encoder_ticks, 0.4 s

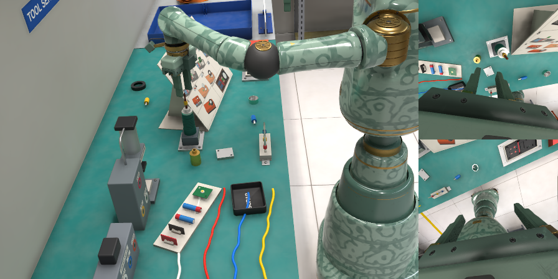R joints 119 35 -80 119 -104 124 -135, 328 -117 363, 0 0 -100, 0 -100 0, 110. L joints 95 28 -78 59 -140 125 149, 598 245 233, -1 1 -100, -31 -95 0, 34. Torso joints 389. Base. Camera 157 1402 930, 25 -77 -58, -97 -24 -10
3407,2446,1133,3402,868,3463,511,110,3124,2366,1160,2718,451,3472,3739,34,389,0,0,2048

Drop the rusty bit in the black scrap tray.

3408,2446,1134,3402,868,3463,512,110,3086,2264,1170,2618,442,3412,3770,34,389,0,0,2048
